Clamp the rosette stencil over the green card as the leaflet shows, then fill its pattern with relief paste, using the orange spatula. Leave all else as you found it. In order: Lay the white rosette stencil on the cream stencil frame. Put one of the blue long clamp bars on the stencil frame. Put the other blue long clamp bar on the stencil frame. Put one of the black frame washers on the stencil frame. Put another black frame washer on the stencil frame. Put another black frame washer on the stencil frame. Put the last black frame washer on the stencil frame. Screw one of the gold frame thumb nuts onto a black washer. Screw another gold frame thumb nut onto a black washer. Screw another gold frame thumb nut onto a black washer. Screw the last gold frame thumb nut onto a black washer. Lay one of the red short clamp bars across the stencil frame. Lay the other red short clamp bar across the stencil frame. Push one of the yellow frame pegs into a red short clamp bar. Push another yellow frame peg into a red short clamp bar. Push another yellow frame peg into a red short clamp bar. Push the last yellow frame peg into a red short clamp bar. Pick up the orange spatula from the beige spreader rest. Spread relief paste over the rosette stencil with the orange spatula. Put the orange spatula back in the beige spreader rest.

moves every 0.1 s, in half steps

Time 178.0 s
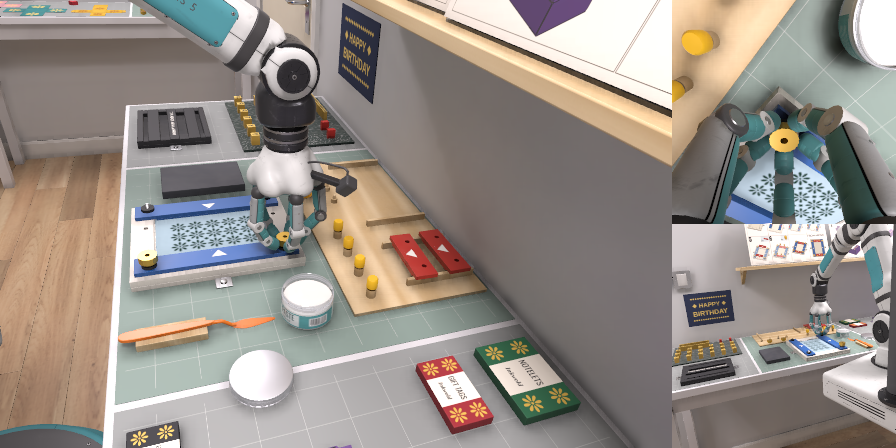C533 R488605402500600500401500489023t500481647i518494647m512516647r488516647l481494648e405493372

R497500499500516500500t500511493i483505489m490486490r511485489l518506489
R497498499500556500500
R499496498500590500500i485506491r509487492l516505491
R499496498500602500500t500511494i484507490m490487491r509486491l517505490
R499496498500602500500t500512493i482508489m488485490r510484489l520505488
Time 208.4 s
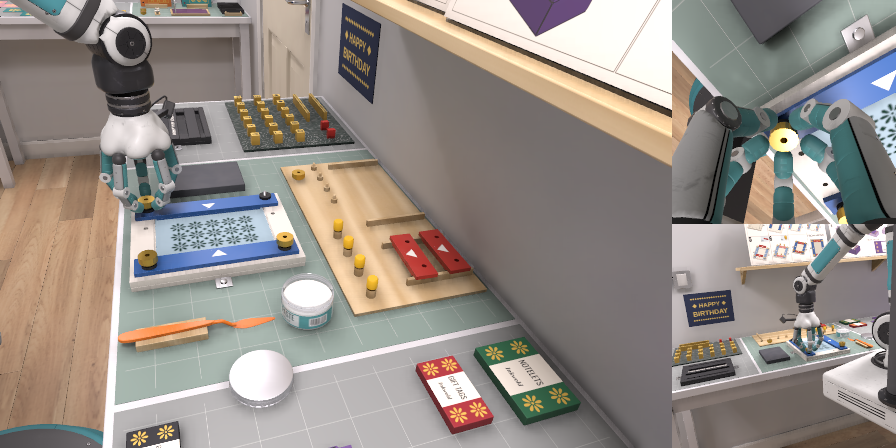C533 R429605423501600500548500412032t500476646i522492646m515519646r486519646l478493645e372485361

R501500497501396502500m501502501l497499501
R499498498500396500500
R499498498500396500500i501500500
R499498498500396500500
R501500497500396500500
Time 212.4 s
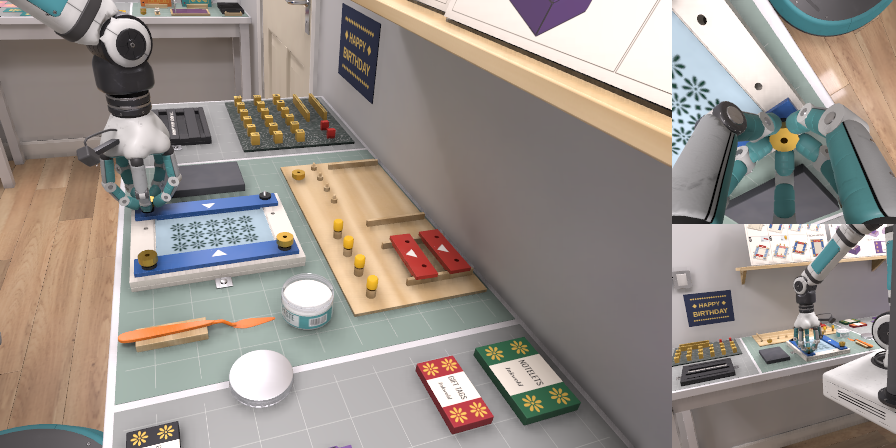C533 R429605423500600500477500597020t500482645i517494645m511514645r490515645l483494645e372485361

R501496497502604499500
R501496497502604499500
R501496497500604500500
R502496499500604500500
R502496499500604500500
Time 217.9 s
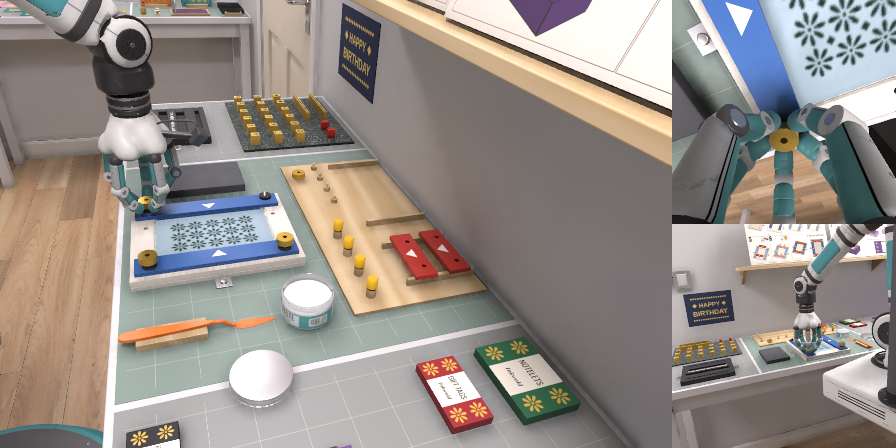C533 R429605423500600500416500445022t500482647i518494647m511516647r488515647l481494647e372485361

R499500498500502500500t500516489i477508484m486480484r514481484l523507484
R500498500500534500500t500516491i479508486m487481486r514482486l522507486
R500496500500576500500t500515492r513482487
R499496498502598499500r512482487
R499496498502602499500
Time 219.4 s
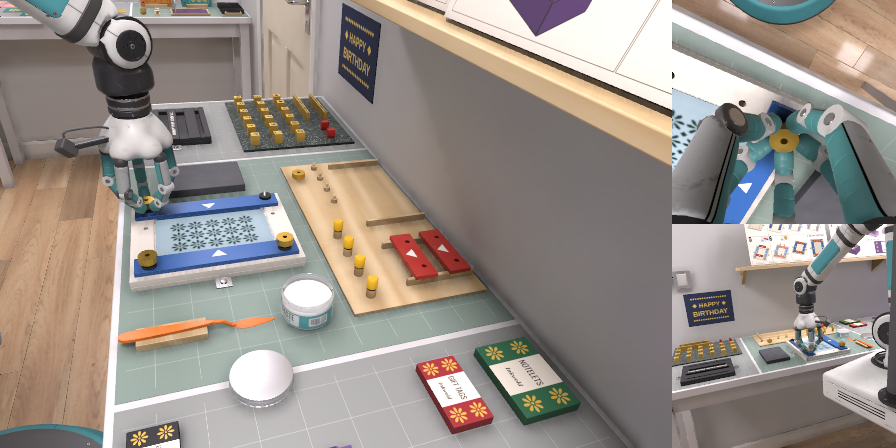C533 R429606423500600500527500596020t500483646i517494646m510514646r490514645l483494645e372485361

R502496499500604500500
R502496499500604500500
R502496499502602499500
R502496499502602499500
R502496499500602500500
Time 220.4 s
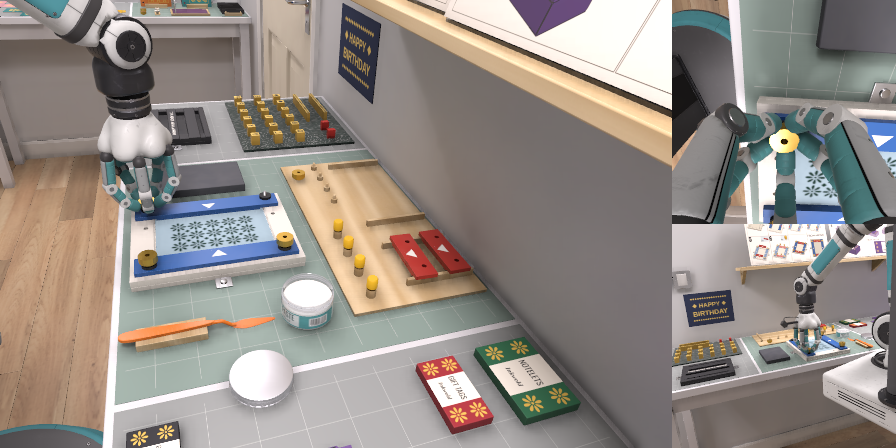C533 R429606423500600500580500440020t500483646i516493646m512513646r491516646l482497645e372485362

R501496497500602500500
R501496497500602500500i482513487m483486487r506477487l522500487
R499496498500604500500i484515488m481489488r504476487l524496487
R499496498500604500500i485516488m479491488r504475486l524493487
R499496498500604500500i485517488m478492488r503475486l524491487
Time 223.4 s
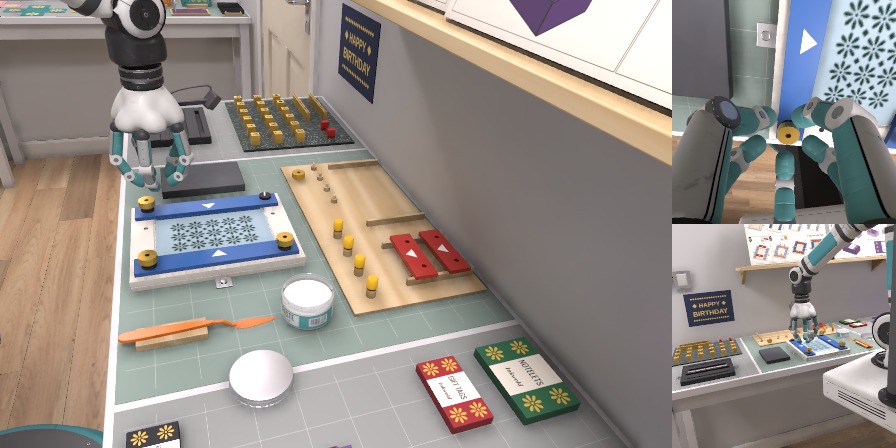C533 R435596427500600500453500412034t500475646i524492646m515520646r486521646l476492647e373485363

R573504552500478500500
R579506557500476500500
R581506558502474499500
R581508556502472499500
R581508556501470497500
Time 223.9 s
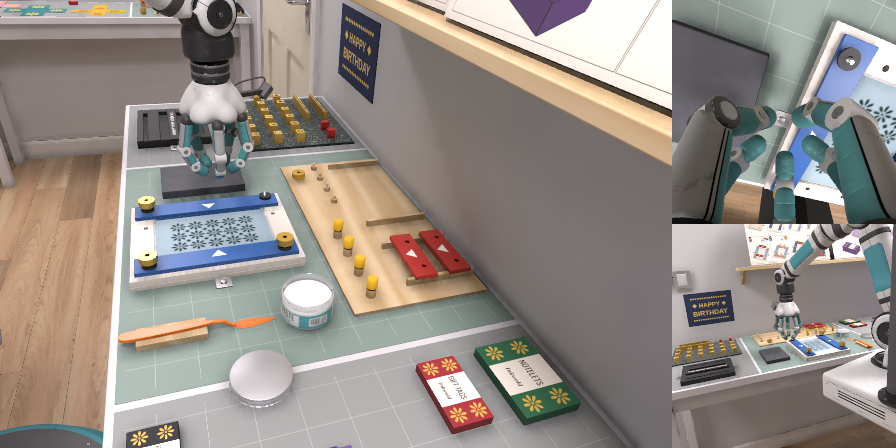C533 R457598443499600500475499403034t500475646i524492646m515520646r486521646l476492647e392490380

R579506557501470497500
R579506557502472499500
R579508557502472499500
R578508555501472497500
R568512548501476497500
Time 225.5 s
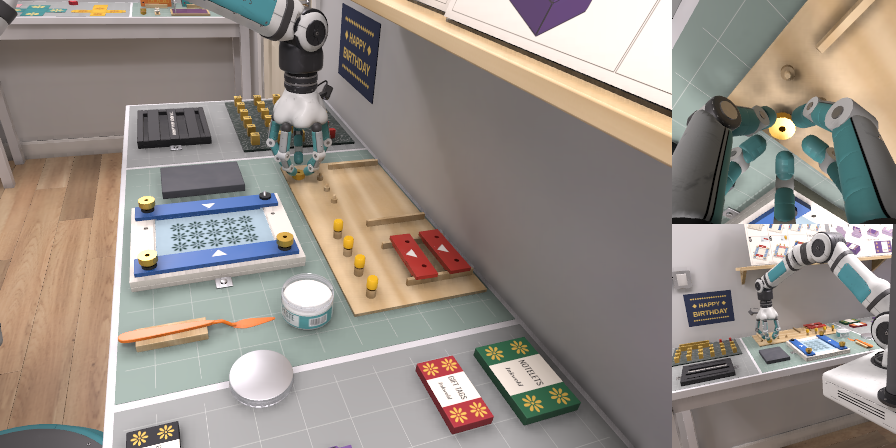C533 R489607467501600500514500401034t500475646i524492646m515520646r486521646l476492647e417511402

R496512499
R497514499
R499514498l501500500
R499510498t500504500i496501500m498497500r502496500l504501500
R499504498l505502500
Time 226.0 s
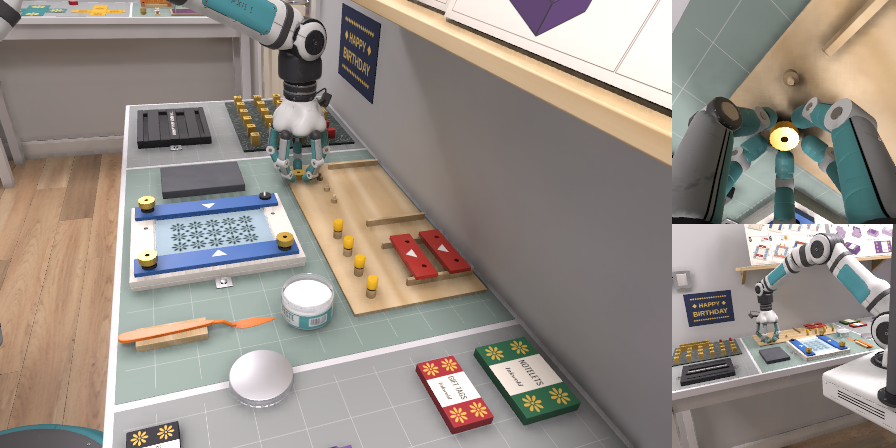C533 R488611467500600500514500401030t500477646i522493646m514519646r487519646l478493647e418512403

Rt500505500i496501500m497497500r502496500l505502500
Rt500504500i496502500m497496500r502496500l504501500
Rt500501500i499500500m500499500r500499500l502500499
Rt500504498i494502497m496494497r504494497l508502496
Rt500509494i487504492m492489492r508489492l514505491
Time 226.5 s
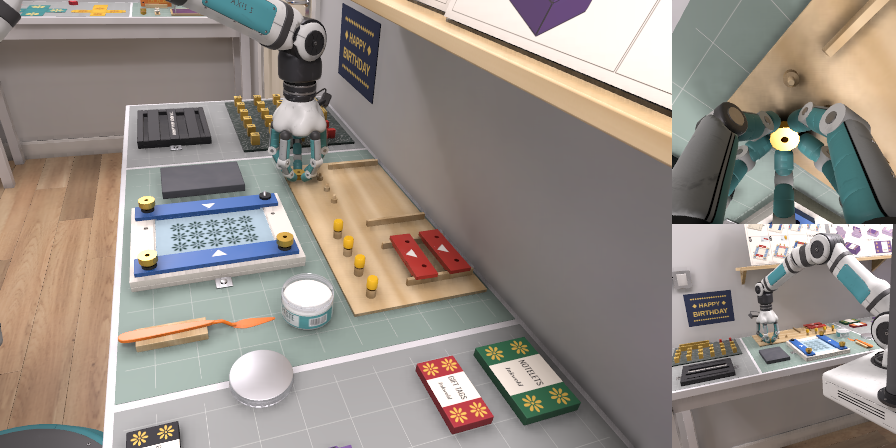C533 R488611467500600500514500401022t500481646i518494646m512516646r489515646l483494646e418512403

Rt500513493i482506489m489485489r511485489l518506489
hold
Rl518506490
R499496498t500512493i483507490m490485490l518506489
Rm489485490r510486490
Ri483507489m489485489r510485490l519505489
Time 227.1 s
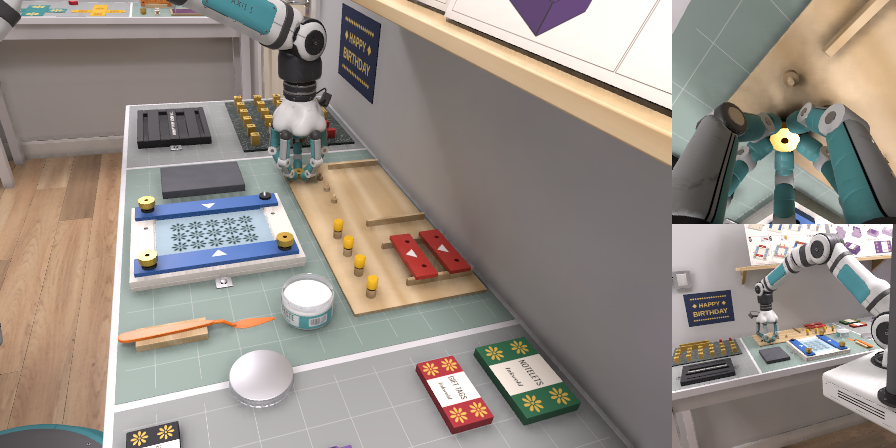C533 R488611468500600500514500401020t500483645i517494645m511515645r490515645l483495645e418512403

Ri482507489m489484489r510485489l519505488
R499496496500496500500t500513493r511484489l520505488
R499494496500490500500
R498492494500480500500
R496490489500462500500
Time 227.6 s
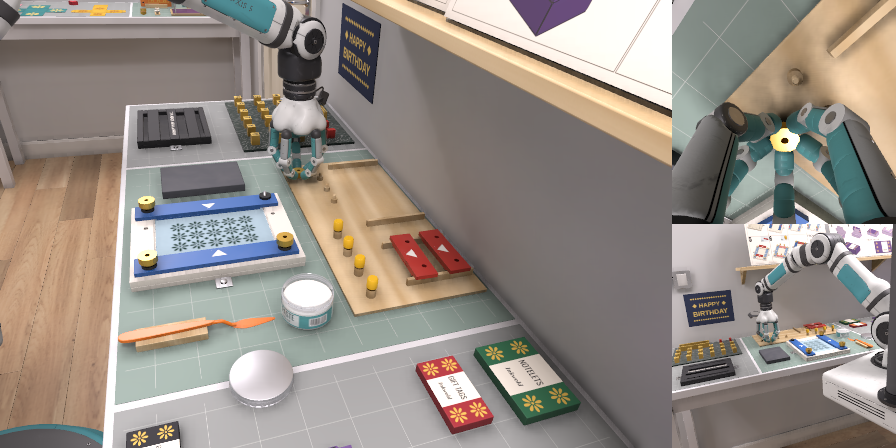C533 R488610467500600500522500403020t500483645i517494645m511515645r490514645l483495645e417512402

R495490485500440500500
R492488482500422500500
R491490480500410500500
R491488480500404500500
R491490478498404501500
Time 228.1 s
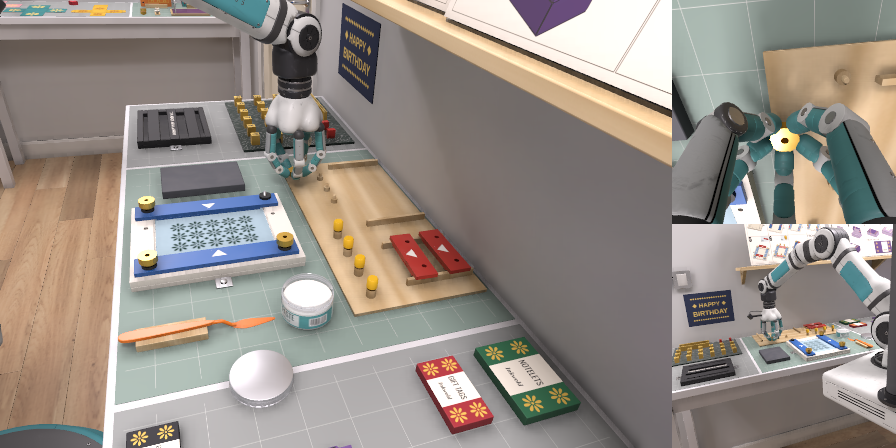C533 R486608463501600500583499444020t500483645i517494645m511515645r490514645l484494645e415508399

R491490478498404501500
R489492478499402503500
R490490480501402502500
R490488480500404500500
R489488478500404500500
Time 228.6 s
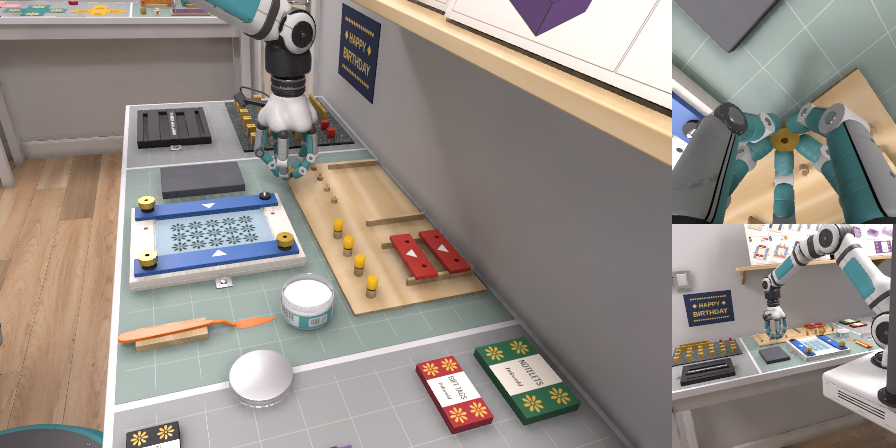C533 R484606457500600500595500532020t500483645i517494645m511515645r490514645l484494645e412504396

R491490478501402502500
R491492478499402503500
R491490480500404500500t500513492i482509488m490483488r510484489l519506488
R490488480500404500500m491482488l517509489
R489488478500404500500
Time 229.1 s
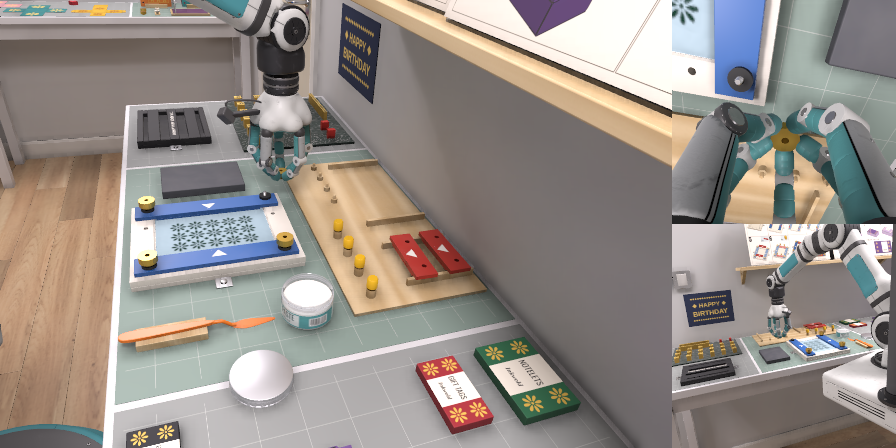C533 R481603452500600500532500595020t500483645i517494645m510516645r490515645l485493645e409501392

R489490478500402500500
R490492480501402502500
R490492480499404503500l517510489
R491492478500404500500
R491494478500402500500
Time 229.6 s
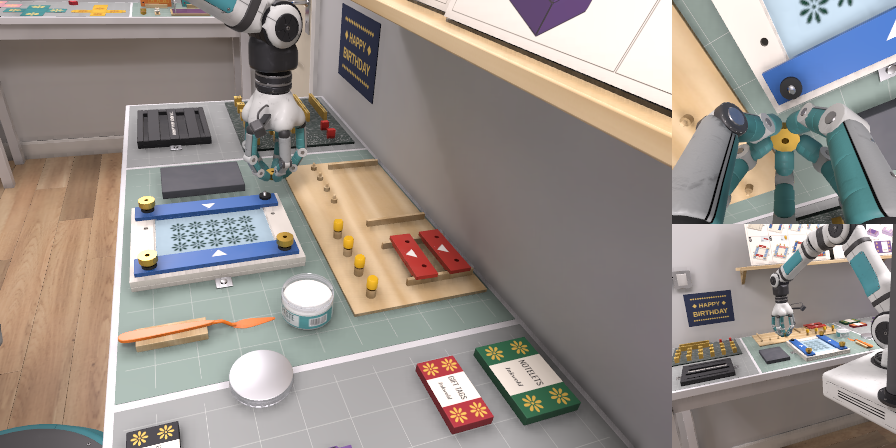C533 R478602447500600499443500582020t500483645i517494645m510516645r490515645l485493645e406498388

R493494477500402500500
R493496479500404500500t500512493m492481488l516510489
R493496479500404500500
R493498479500404500500
R493500479500410500500
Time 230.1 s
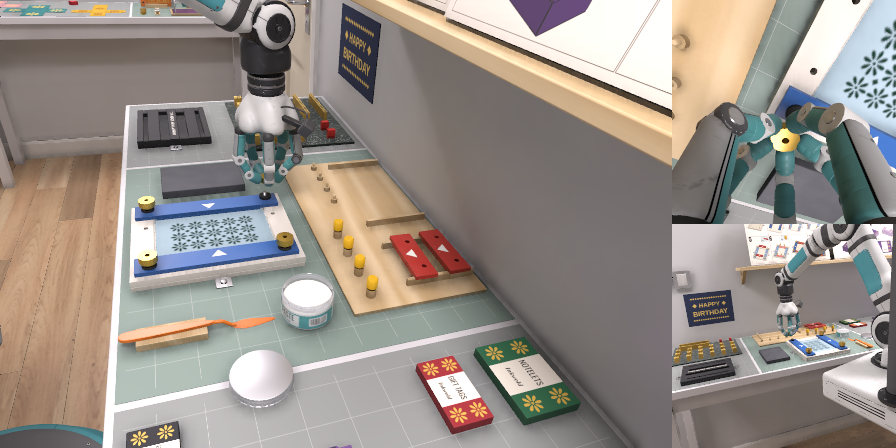C533 R476601442500600499400500505020t500483645i517493645m511515645r490515645l484494645e403496385

R495500483502426499500
R494502487500446500500i483510489r508482489l516510489
R497504490500468500500
R498504494500484500500
R499500496500494500500
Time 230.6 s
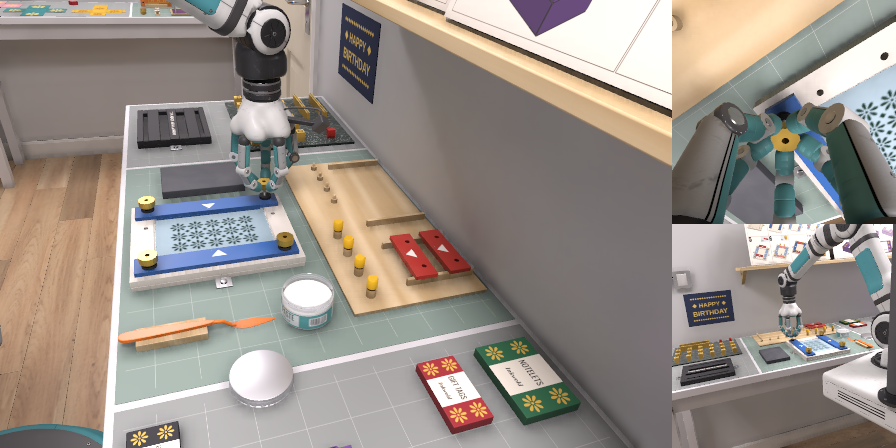C533 R475602439500600500408500461020t500483645i517493645m511515645r490515645l484494645e402495384

hold
hold
R502500499i483511488l516511489
R504502499501500502500
R503504497
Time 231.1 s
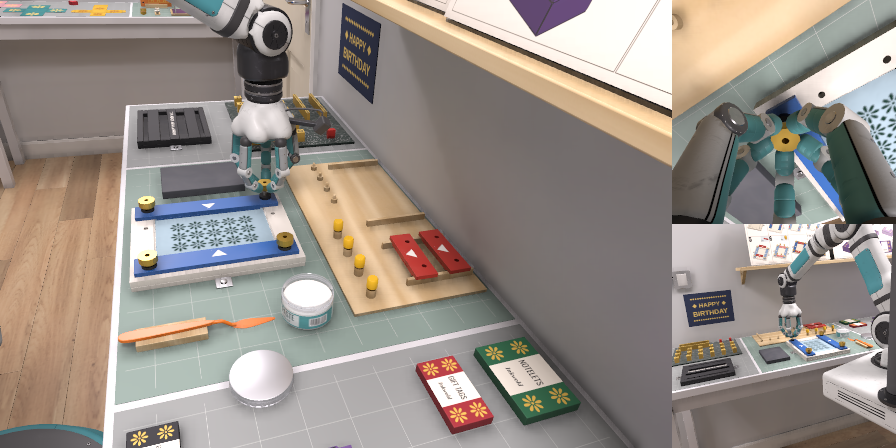C533 R476603439500600500408499460020t500483645i517494645m511515645r490515645l484494645e403495384

R501504497
R499504498
R499504498
R499502498
R499502498
hold
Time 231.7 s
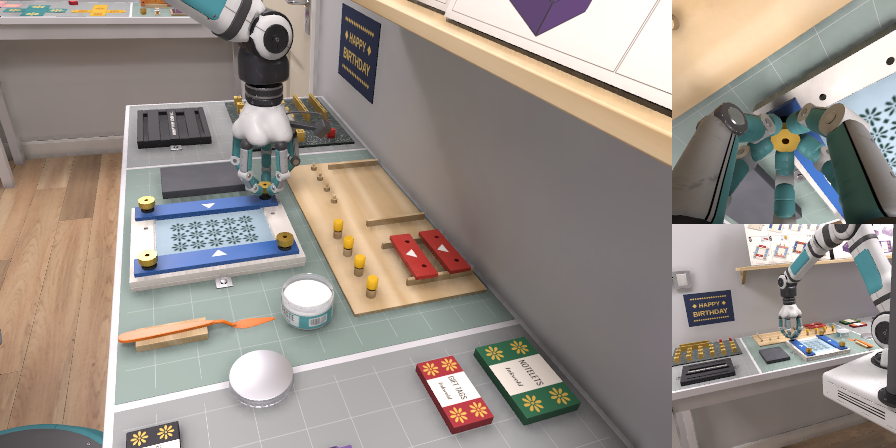C533 R476604439500600500408499460020t500483645i517494645m511515645r490515645l484495645e404496385

hold
hold
Ri483512489r508481488
R501496497501524497500i482512488m490480487r509480487l517511489
R501496497499566498500t501512493
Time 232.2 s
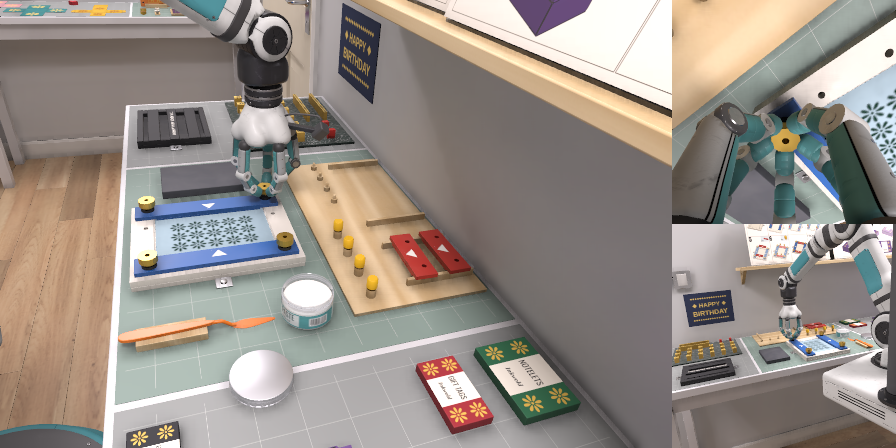C533 R476605439500600500404500473020t500483645i517494645m511516645r490515645l484495645e403495384

R501496497500594500500i482512487m490479486l517511488
R501496497500602500500
R499496498500604500500
R499496498499604498500
R499496498499604498500
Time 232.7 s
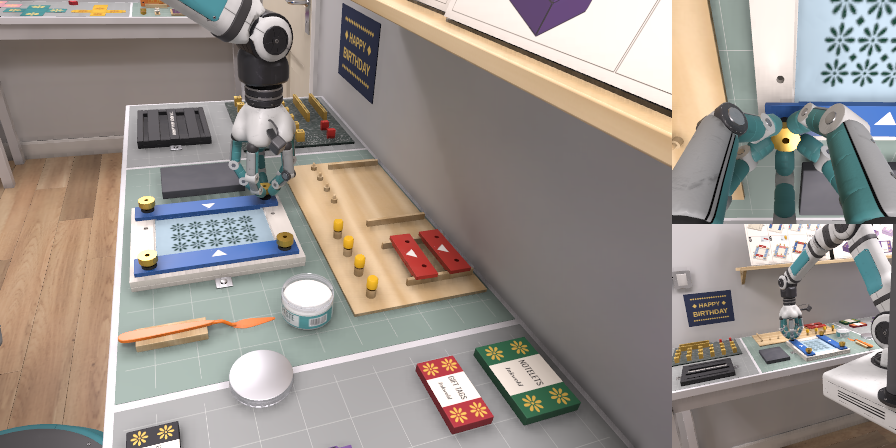C533 R476605439500600499424500565020t500483645i517494645m511515645r490515645l484495645e403496384

R500496500500604500500
R500496500502604499500
R500496500502604499500
R500496500500604500500
R501496502500604500500
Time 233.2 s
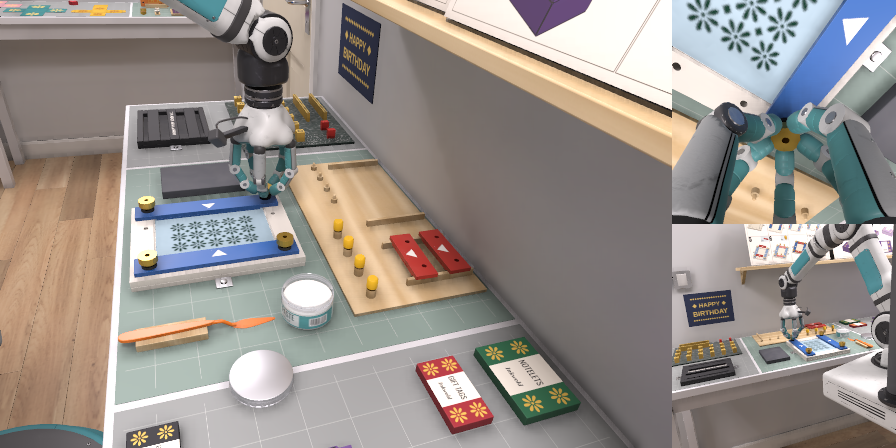C533 R476605439500600500512500599020t500483645i517494645m512515645r490515645l484495645e403495384

R501496502500604500500
R501496502500604500500
R501496502499604498500
R503496501501604497500
R503496501502604499500
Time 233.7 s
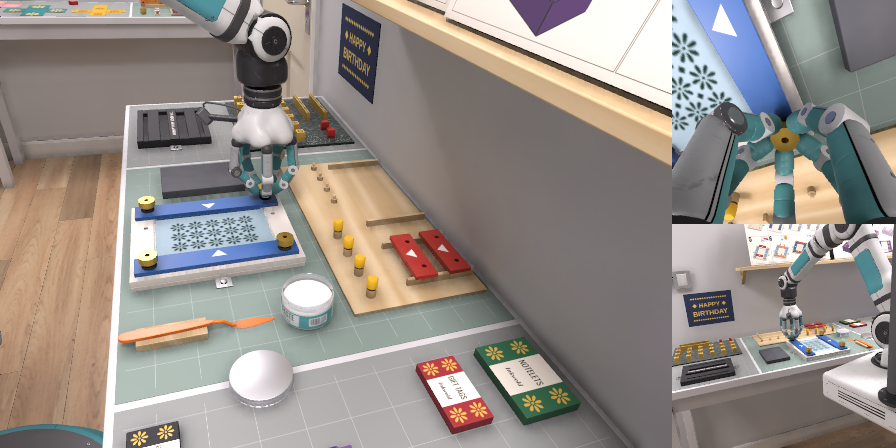C533 R476605439500600500590500545020t500483645i517494645m511515645r490514645l484494645e403495384

R503496501502604499500
R503496501500604500500
R503496501499604498500
R503496501501604497500t501513493i482514487l517512489
R504496501501604497500
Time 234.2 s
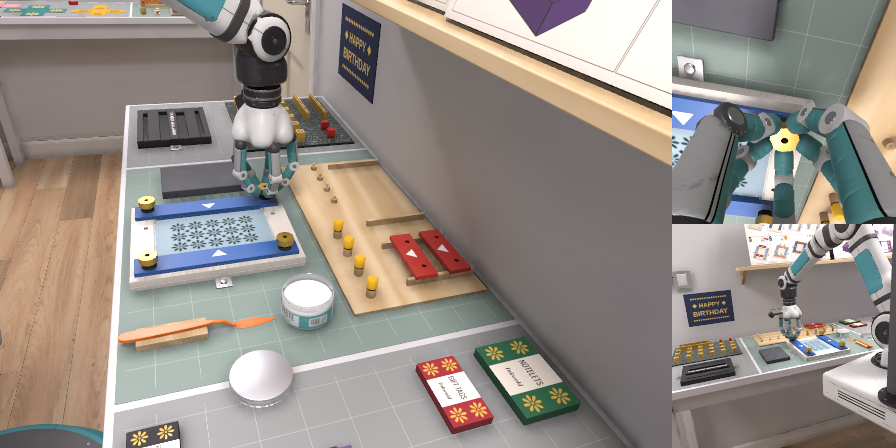C533 R475605439500600499586500450020t500483645i517494645m511515645r489514645l484494646e403495384

R504496501502604499500
R504496499502604499500
R504496499499604498500
R504496499499604498500
R504496499501604497500
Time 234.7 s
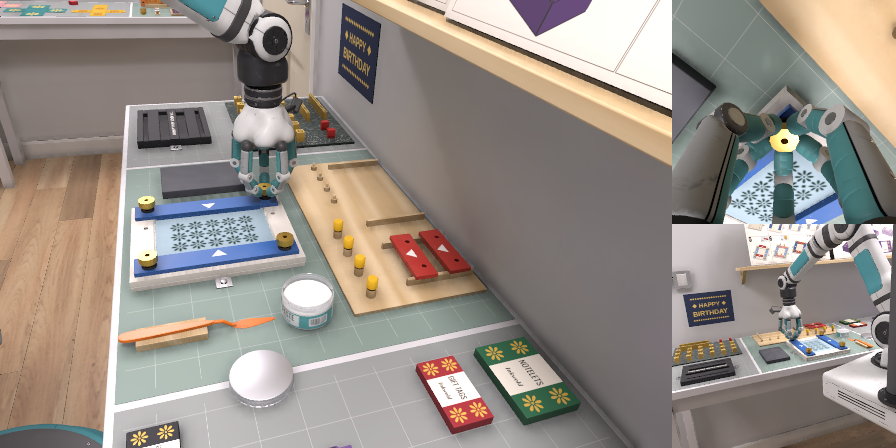C533 R476605439500600499505499400020t500483645i517495645m510515645r489515645l483494646e404496385

R503496497501604497500t501508496i488507493m494486492r507486492l512508493
R501496497500604500500t500502499i497502498m499496498r502496498l503502498
R501496497500590500500t500499500i501500500m501500500r500500499l499500500
R501498497499540498500r499500500
R499500496501482497500t500499500i501500500m500500499l499500500
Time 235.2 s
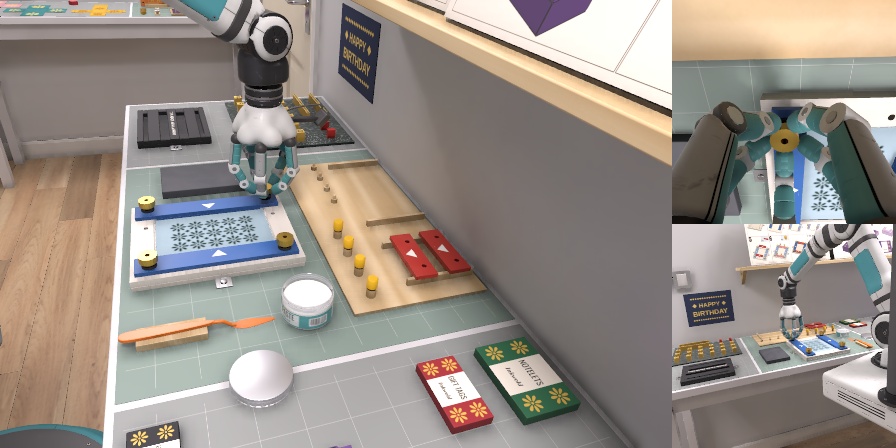C533 R476605439500600499444500417024t500482645i518494645m511517646r488517646l481494646e404496385

R499500496502436499500t500499500r499499500
R499500496501410502500t500496500i504499500m502502500r498502500l497499500
R499498498498400501500t500492500i506498500m505505500r497505499l493498499
R499498498500400500500i506498501m504504501r497506500l493498500
R499498498500400500500t500496501r498504501l495499500
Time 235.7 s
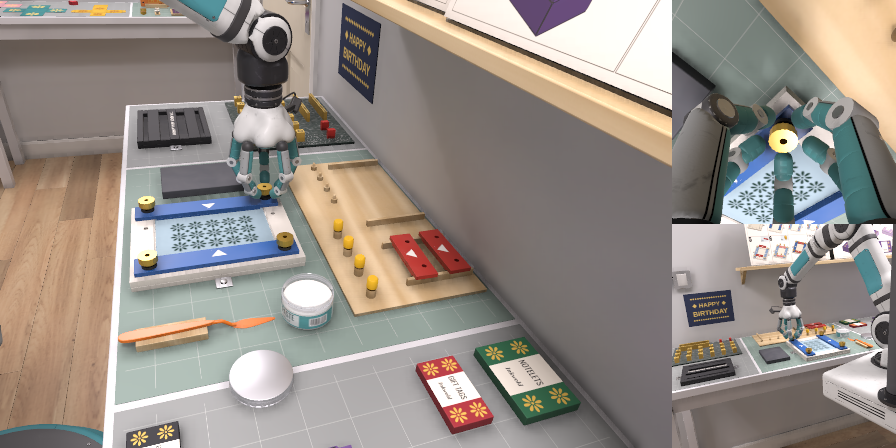C533 R476605439500600500526500403036t500474646i524492646m515521646r484521646l475492646e403495385

R499498496500398500500m501501501
R499498498501398502500
R499498498501398502500i501500500
R499498498500398500500
R499498498502400499500
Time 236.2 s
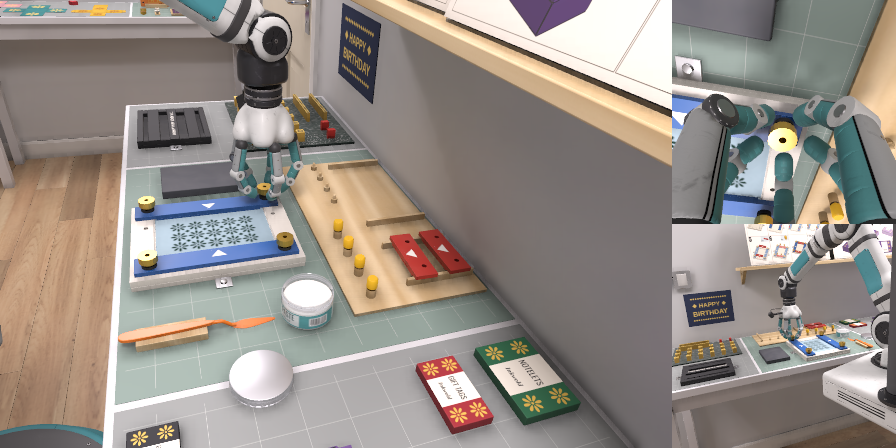C533 R476605439500600500594500467038t500473646i525492646m516522646r484522647l474492646e403495384

R499498498500400500500
R499498496500400500500
R499498498501398502500
R499498498500398500500
R499500498500400500500
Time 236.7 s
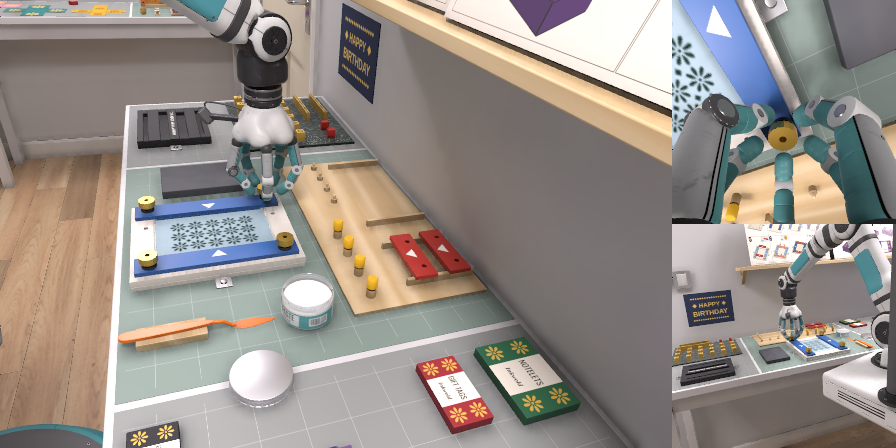C533 R476605439500600500581500559038t500473646i525492646m516522646r484522647l474492646e403495384

R499498498500400500500
R499498498500398500500
R499498498500398500500
R499498498500398500500
R499498498500400500500
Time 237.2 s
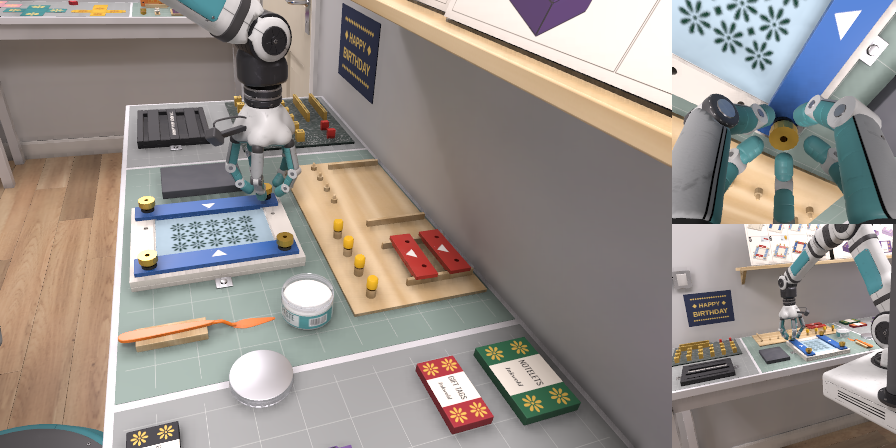C533 R476605439500600500498500600038t500473646i525492646m516522646r484522647l474492646e403495384

R499498496500400500500
R499498496500398500500
R499498498500398500500
R499498498500400500500
R499498498500400500500
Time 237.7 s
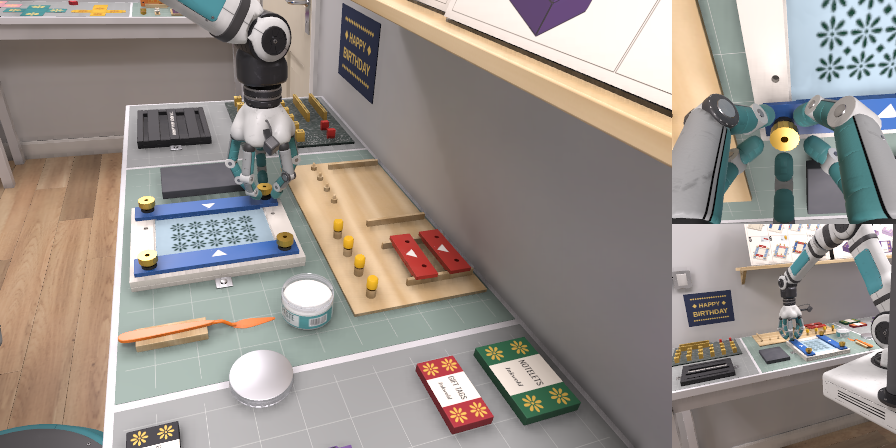C533 R476605439500600500417500556038t500473646i525492646m516522646r484522647l474492646e403495384

R499498498500398500500
R499498498500398500500t500501500r501499500
R499498498500400500500t500504500i496501500m498497500r503496500l503501500
R499498498501400502500t500505500m497496500r503496500l507502500
R499498498501430502500t500505500i496501500r503496499
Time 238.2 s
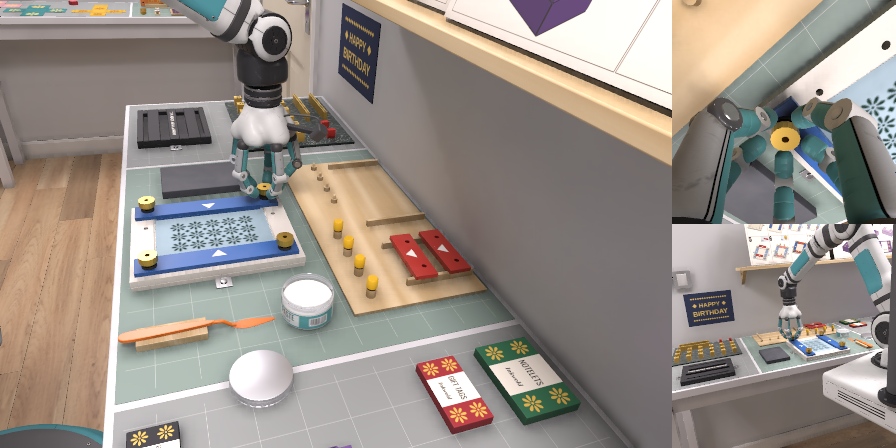C533 R476605439499600500406499466031t500478646i523493646m514519647r486519647l478493646e403495384

R501500496500470500500t500505500i496501500m497496500r503495500
Ri496501500m497496500r503496500l504501500
R499498498t500501500i498501500m499498500r501499500l501500500
R499498498502502499500t500505498i493502497m496494497r505494496l507502497
R499498498500532500500t500509495i488504493m492489492r508489492l513504493
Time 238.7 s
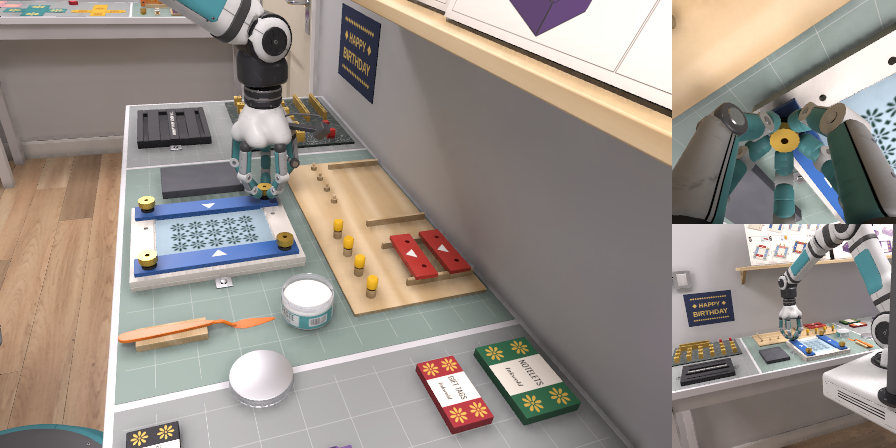C533 R476605439500600500407500463022t500482646i518494646m511516646r489516646l482494646e403495384

R499498498500574500500t500511493i485505491m490487490r510487490l515505491
R499496498500598500500t500510494r509487492
R499496498500604500500t500511494m490487491r508486491l514505491
R499496498499604498500t500513493i483507489m488485489r510484489l517506489
R499494498499604498500t500515491i481508487m487483487r511482487l519507487
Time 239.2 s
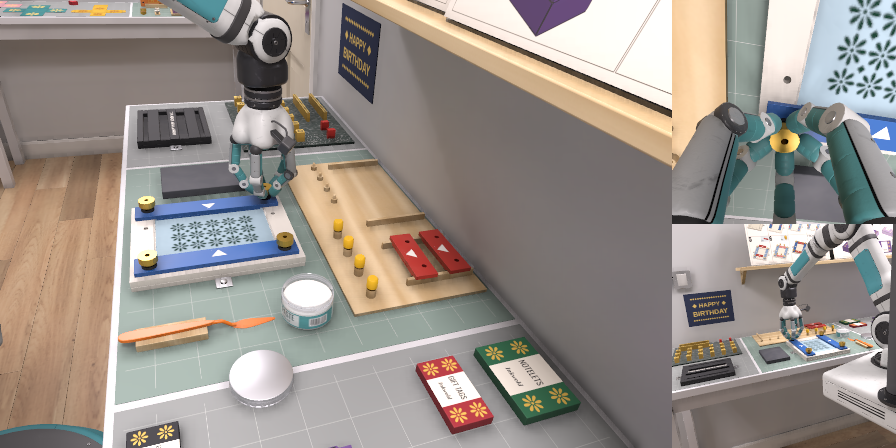C533 R476605439500600499415500552020t500483645i517493645m511515645r490515645l484494645e403495384

R499494498500604500500t500514492l519507488
R499494498502604499500i481508488
R500494500502604499500
R500494500500604500500
R500494500500604500500
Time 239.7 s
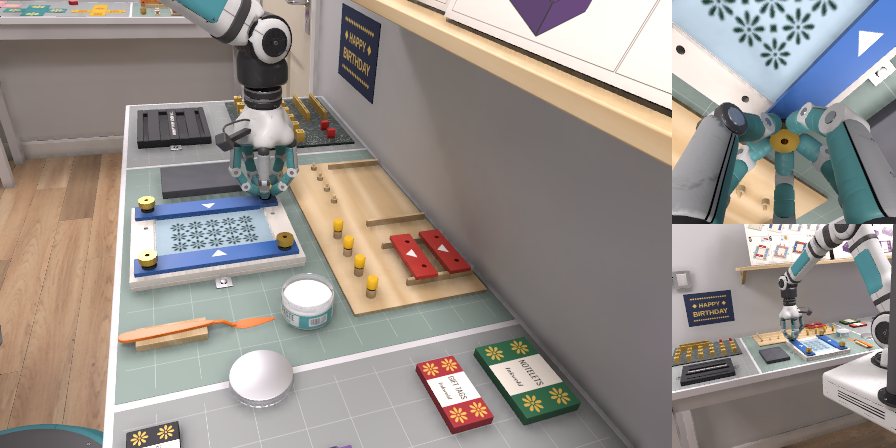C533 R476605439500600500497500600020t500483645i517493645m511515645r490515645l484494645e403495384

R500494500500604500500
R500494500500604500500
R500494500500604500500
R500494500499604498500i482509488
R500494500499604498500
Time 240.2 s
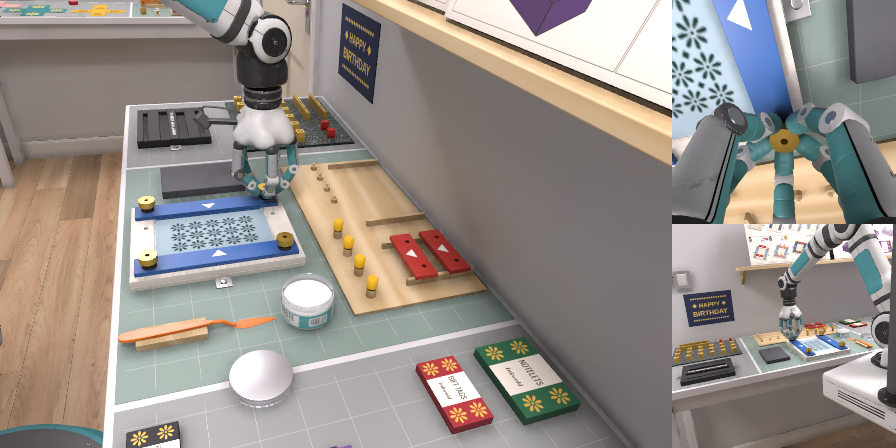C533 R476605439500600499582501558020t500483645i517494645m510515645r489515645l484494645e403496385

R500494500502604499500
R502494499502604499500
R502494499500604500500
R502494499500604500500
R502494499501604497500t500515492m489483488l519509487
